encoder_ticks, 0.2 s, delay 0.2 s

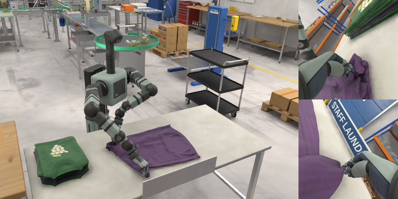R joints 101 54 38 84 10 18 -58, 600 -391 830, 17 -2 -99, 98 -7 17, 0, tips 11 37 104, 18 42 105, 4 36 105, -11 38 102. L joints 85 -17 67 106 30 45 -59, 250 -246 850, 8 -19 -98, -33 92 -20, 0, tips 10 -47 100, 17 -35 103, 1 -41 105, -10 -38 102. Torso joints 739. Base. Camera 1256 -1473 1925, -46 78 -43, 86 52 2
3200,2666,2484,3008,2159,2247,1393,0,11,37,104,18,42,105,4,36,105,-11,38,102,3014,1859,2811,3252,2388,2555,1374,0,10,-47,100,17,-35,103,1,-41,105,-10,-38,102,739,0,0,2048

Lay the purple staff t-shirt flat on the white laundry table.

3201,2664,2484,3010,2161,2250,1395,0,16,62,91,15,25,96,4,31,101,-11,41,102,3015,1859,2811,3252,2388,2555,1374,0,15,-61,92,15,-26,98,3,-35,101,-11,-41,102,739,0,0,2048
